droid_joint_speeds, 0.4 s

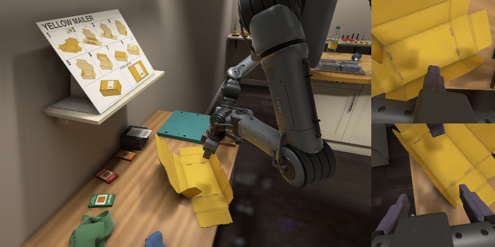R joints 14 49 -71 116 -36 -29 16, 205 -67 975, -1 54 -84, 99 12 7, 94. L joints -29 18 -45 117 35 -63 18, 217 79 960, 28 -12 -95, 8 -99 15, 0. Torso joints 765. Base. Camera -40 815 1569, 37 -78 -51, -90 -43 0

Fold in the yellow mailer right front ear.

[0.00, 0.00, 0.00, 0.00, 0.00, 0.00, 0.00, 0.00, 0.00, 0.00, 0.00, 0.00, 0.00, 0.00, 0.00, 1.00, 0.000, 0.034, -0.053, 0.521]
